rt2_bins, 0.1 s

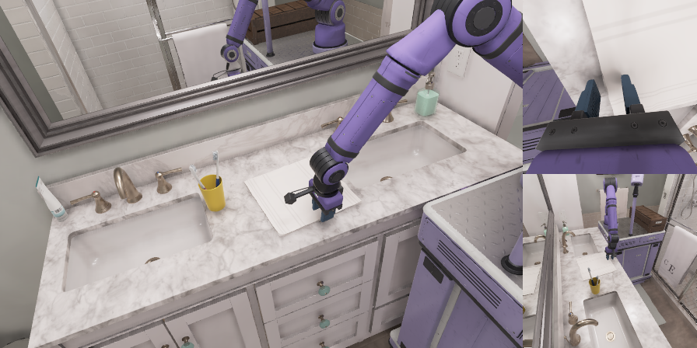R 450 534 943, 17 1 -99, 98 8 17, 36. Camera -181 852 1669, 76 -19 -63, -33 -94 -12

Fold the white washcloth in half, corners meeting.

0 134 123 136 130 131 112 158
